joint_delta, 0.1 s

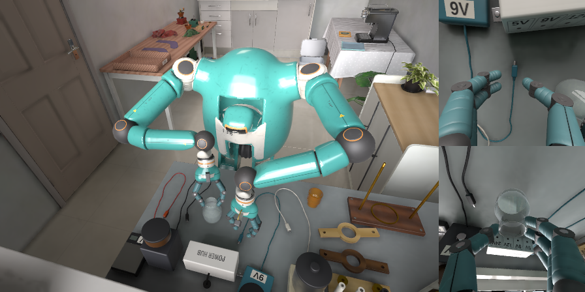R joints 65 45 -72 130 44 -86 -15, 371 -62 96, 37 13 -92, -36 93 -1, 39, tips 0 -28 145, 12 29 147, -12 28 146. L joints 88 41 -94 103 -105 67 -15, 431 71 60, 11 -1 -99, -16 -99 -1, 35, tips 0 26 145, 12 -25 146, -12 -25 146. Torso joints 483. Base. Camera 881 147 828, -73 -23 -65, -26 96 -5

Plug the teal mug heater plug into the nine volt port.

R485525496537490496510485t500511497i500491498m500492498 L487469500446535503463501t500500500i500499500m500499500 B500500500
